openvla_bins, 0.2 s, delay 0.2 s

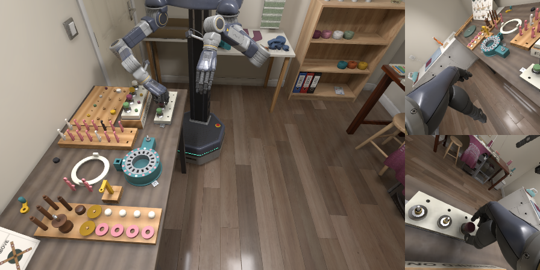R -219 -175 1150, -1 69 72, 97 18 -16, 21, tips 15 22 124, 14 74 126, 6 43 74, -10 41 66, -21 39 60. L 1 -229 959, -1 69 72, 27 -69 67, 96, tips 15 12 123, 21 -106 124, 4 -106 125, -13 -107 122, -28 -104 102. Base. Camera 1629, 1 -69 -72

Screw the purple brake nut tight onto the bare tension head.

128 128 128 128 128 128 38 128 131 128 128 125 127 128 128 128 128 128 128 128 128 128 128 128 128 128 128 128 255 128 128 128 128 128 128 128 128 128 128 128 128 128 128 128 128 128 128
